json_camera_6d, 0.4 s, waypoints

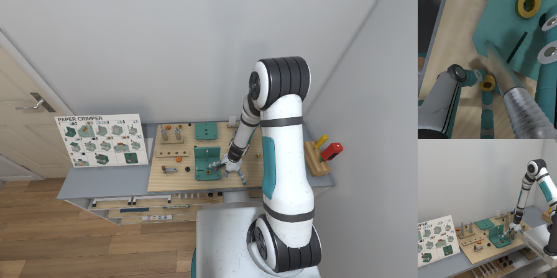R 103 170 952, -10 55 83, 40 -74 54, 19, tips 0 -17 146, 104 -34 137, 10 14 146, -10 14 147, -104 -34 136. Base. Camera 905, 0 -59 -81
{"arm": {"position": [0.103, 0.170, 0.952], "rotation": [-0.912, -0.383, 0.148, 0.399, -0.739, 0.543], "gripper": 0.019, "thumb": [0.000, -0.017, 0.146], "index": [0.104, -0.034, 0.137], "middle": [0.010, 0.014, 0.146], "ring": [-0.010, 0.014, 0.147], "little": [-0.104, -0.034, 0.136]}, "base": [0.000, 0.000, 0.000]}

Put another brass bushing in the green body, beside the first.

{"arm": {"position": [0.104, 0.158, 0.933], "rotation": [-0.910, -0.386, 0.152, 0.403, -0.735, 0.545], "gripper": 0.004, "thumb": [0.000, -0.008, 0.141], "index": [0.100, -0.032, 0.140], "middle": [0.005, 0.007, 0.142], "ring": [-0.004, 0.005, 0.142], "little": [-0.093, -0.031, 0.143]}, "base": [0.000, 0.000, 0.000]}
